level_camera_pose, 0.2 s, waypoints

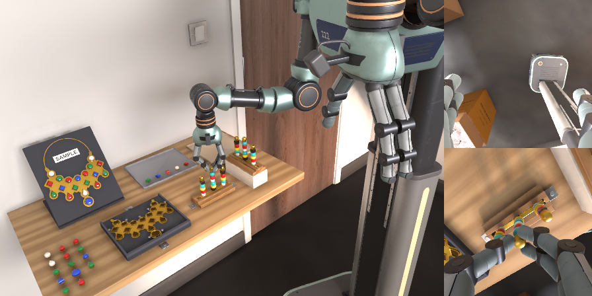R -84 625 988, 0 100 0, 99 0 10, 4, tips 0 -12 145, 12 7 147, -12 10 146. L 163 244 427, 0 100 0, -29 0 96, 126, tips 0 75 145, 12 -74 147, -12 -74 147. Base. Camera 739, -4 49 87, 100 8 0
R479656497500600500599500510004t500500500i500500500m500500500 L541561357500600500471500596126t500500500i500500500m500500500 B500500500

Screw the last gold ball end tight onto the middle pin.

R479657497500600500599500510000t500505498i500497498m500494498
